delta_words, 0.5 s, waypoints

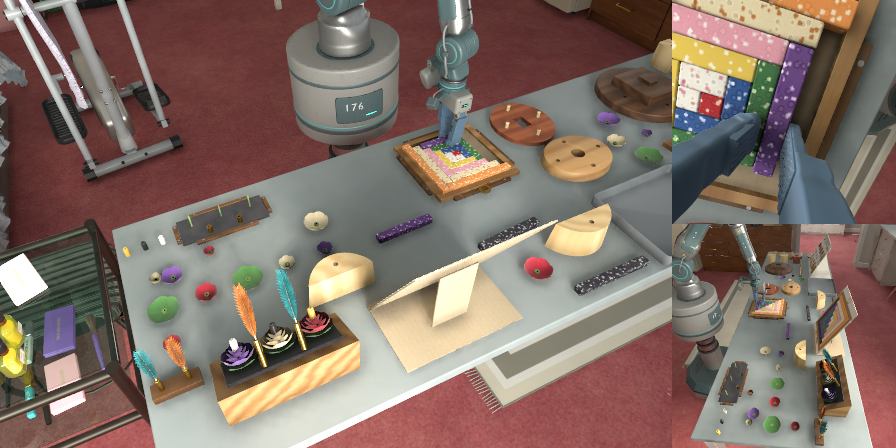R 255 832 1100, 0 100 -1, -42 1 91, 24. Base. Camera 860, -3 73 69, 100 5 0

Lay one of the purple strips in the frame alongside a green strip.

R left 2 up 17 near 1 tipaway 0 open 3
